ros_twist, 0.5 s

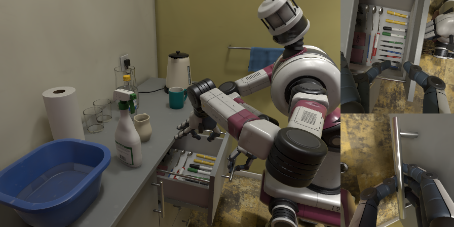R 394 172 74, 44 26 -86, 89 -1 45, 0, tips 0 -1 142, 23 10 148, 0 10 148, -23 0 145. L 502 294 277, 5 -42 -91, -100 -9 -1, 23, tips 0 21 145, 23 -100 132, 0 -20 147, -23 -100 132. Camera 316 1086 758, 34 -84 -43, -93 -36 -2

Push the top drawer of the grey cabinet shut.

right_twist: {linear: {x: 0.200, y: 0.000, z: 0.000}, angular: {x: -0.01, y: -0.13, z: -0.01}}
right_gripper: {position: 0.000}
right_thumb: {thumb_x: 0.000, thumb_y: 0.000, thumb_z: 0.000}
right_index: {index_x: 0.000, index_y: 0.000, index_z: 0.000}
right_middle: {middle_x: 0.000, middle_y: 0.000, middle_z: 0.000}
right_ring: {ring_x: 0.000, ring_y: 0.000, ring_z: 0.000}
left_twist: {linear: {x: 0.000, y: 0.001, z: 0.011}, angular: {x: 0.00, y: 0.00, z: 0.01}}
left_gripper: {position: 0.023}
left_thumb: {thumb_x: 0.000, thumb_y: 0.000, thumb_z: 0.000}
left_index: {index_x: 0.000, index_y: 0.000, index_z: 0.000}
left_middle: {middle_x: 0.000, middle_y: 0.000, middle_z: 0.000}
left_ring: {ring_x: 0.000, ring_y: 0.000, ring_z: 0.000}
